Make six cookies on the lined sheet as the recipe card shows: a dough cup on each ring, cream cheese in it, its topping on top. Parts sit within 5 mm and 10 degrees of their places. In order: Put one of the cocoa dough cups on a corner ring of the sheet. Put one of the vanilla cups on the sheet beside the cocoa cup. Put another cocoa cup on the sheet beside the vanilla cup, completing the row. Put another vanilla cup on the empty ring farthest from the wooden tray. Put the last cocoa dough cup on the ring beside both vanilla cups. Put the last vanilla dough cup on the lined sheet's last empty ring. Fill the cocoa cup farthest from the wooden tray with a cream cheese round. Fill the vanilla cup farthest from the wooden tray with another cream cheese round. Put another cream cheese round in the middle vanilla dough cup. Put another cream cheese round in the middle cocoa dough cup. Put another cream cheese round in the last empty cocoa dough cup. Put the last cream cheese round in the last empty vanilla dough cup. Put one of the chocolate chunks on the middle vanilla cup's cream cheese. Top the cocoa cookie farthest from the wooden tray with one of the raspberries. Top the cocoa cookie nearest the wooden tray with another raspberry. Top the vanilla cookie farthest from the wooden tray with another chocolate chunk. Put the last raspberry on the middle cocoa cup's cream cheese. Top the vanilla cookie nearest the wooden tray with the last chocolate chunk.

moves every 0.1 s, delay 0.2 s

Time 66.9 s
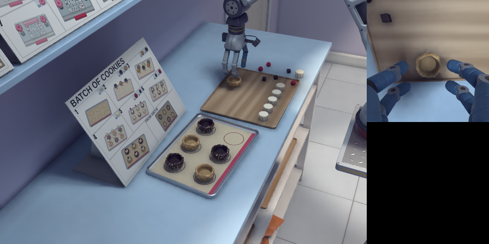C537 R538706599500600500453500412057t518463646i518537646m482536646r482463646e600586557

R500520500t500502500i500498500m500499500r500501500
R500514500t500505500i500495500m500495500r500505500
R500509500t500508500i500492500m500492500r500508500
R500504500t500510500i500490500m500489500r500511500
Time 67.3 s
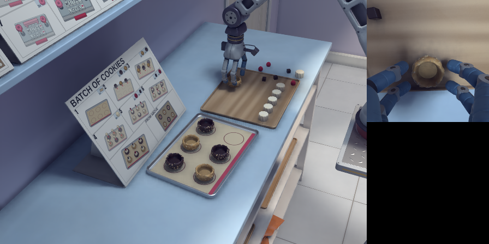C537 R538715599500600500453500412056t518464646i518536646m482536646r482464646e596589560

R500503500m500493500r500507500
Rt500503499i500495499r500504499
Rt500506498i500491498m500491498r500508498
Rt500508498i500488497m500487497r500511497
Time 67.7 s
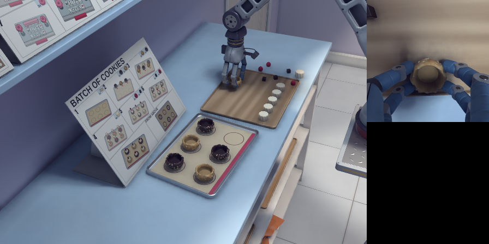C537 R538717599500600500453500412040t518472646i518528647m482529647r482472646e596590560

R500499500t500508498
R500494500
R500486499m500489497
R500472496500499500500
R499461489500498500500
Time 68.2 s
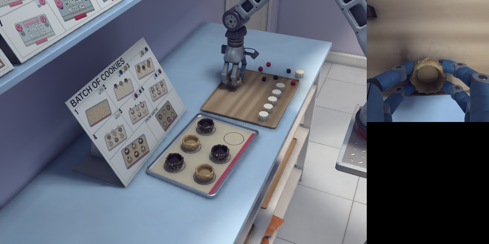C537 R538716599500600500453500412038t518473646i518527646m482527646r482473646e597589559

R498458475500496500500
R496465460500495500500
R495477449500495500500
R495488444500495500500
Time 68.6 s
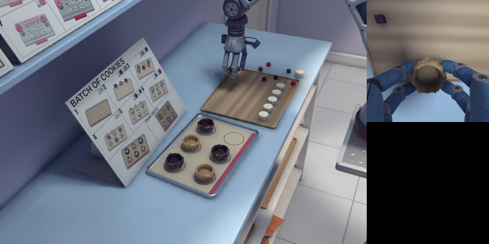C537 R537701592500600500456500410038t518473646i518527646m482527646r482473646e604582550

R495496442500494499500
R495499442500493500500
R494501442499493500500
R495500442499494500500
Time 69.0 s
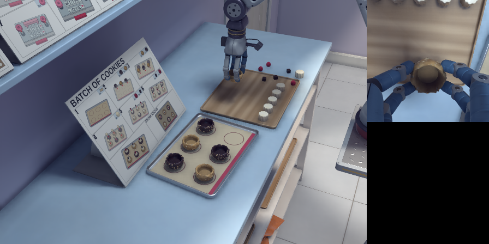C537 R535696570500600501464501407038t518473646i518527646m482527646r482473646e606577539

R494501441499494500500
R494501441499494500500
R495504442499494500500
R495507443499494500500
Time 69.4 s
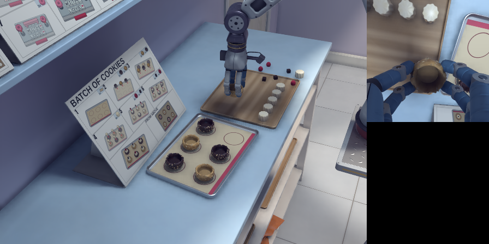C537 R533697546500600501472500404038t518473646i518527646m482527646r482473646e607576530

R495511447499495500500
R495515454499496500500
R497516470500497500500
R499514485500498500500
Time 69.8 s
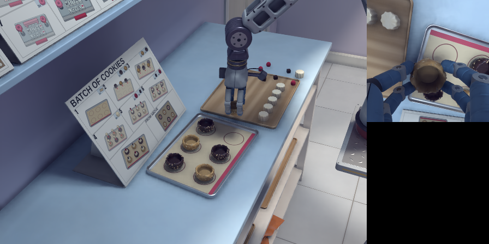C537 R531700524500600500479500402038t518473646i518527646m482527646r482473646e603577522

R500508495
R500503499
hold
hold
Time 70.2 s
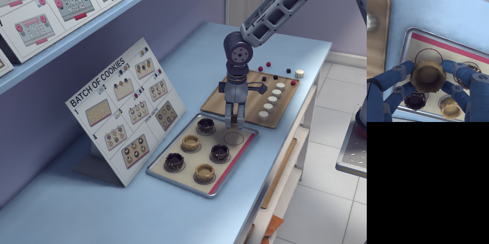C537 R530705518500600500482501402038t518473646i518527646m482527646r482473646e601579520

R500500500
R500504500
R499512499
R499520499
R499525500
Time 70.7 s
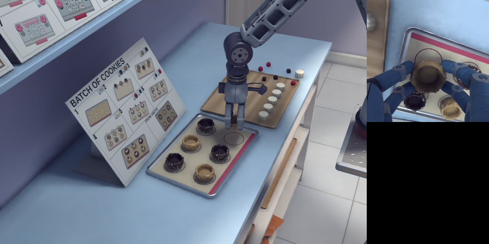C537 R530706518500600500482500402038t518473646i518527646m482527646r482473646e599579520

R500523500t500504499i500495499m500494499r500505499
R500517500t499500500i500499500m500499500r500501500
R500509500t500499500i500501500m500501500r500499500
R499504500
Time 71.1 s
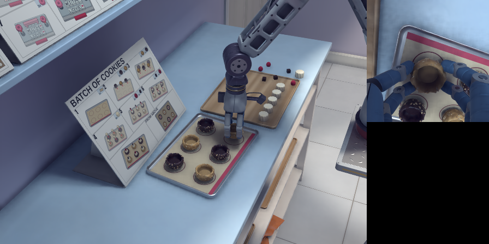C537 R530715518500600500482500402039t519472646i518527646m482528646r482473646e594583520

R500501500t500499500i500501500m500501500r500499500
Rt500499500i500501500m500501500r500499500
Rt500495500i500505500m500505500r500495500
R500500500t500492500i500508500m500508500r500492500
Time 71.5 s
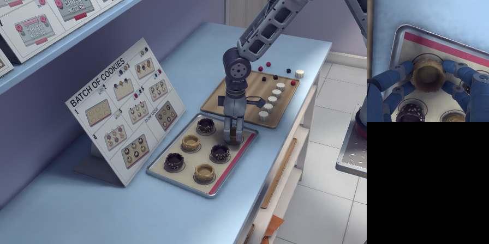C537 R530717518500600500482500402042t518471646i518529647m482529646r482471646e593583520

R500498500t500494500
R500493500m500504500
R501483501500499500500t500505500i500495500m500495500r500505500
R502472502500498500500t500507500i500495500
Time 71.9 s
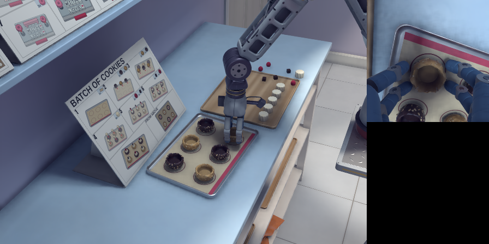C537 R530716518500600500482500402056t518464646i518536647m482536646r482464646e594583520

R506464507500496500500t500505500i500495500r500505500
R513461514500494500500t500505500i500495500m500495500r500505500
R521467523500491500500t500504500i500495500m500495500r500505500
R529478531500489500500t500501500i500498500m500498500r500502500
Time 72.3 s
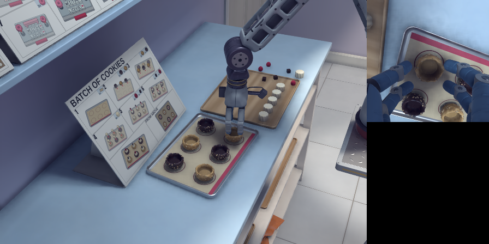C537 R532705519500600500486500401046t518470647i518531647m482531647r482469646e604577522

R533490536500489500500t500505499i500492499m500492499r500507499
R535499538500489500500t500501500i500499500m500499500r500500501
R532508534500490499500t500504499i500495499m500495499r500505499
R527515529501491499500t500499500i500502500m500502500r500499500
